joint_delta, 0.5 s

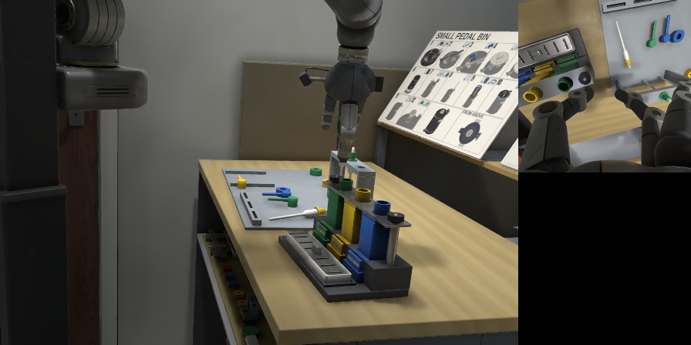R joints 75 38 31 102 -30 54 -99, 429 -408 1021, 9 9 -99, 69 71 12, 36, tips 0 -31 175, 30 122 159, 0 28 178, -30 123 158. Torso joints 866. Base. Camera -450 -1146 1234, 64 73 -24, 76 -65 6

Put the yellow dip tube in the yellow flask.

R458574537557448372444499t500500500i500503497m500500500r500501499 B500500500
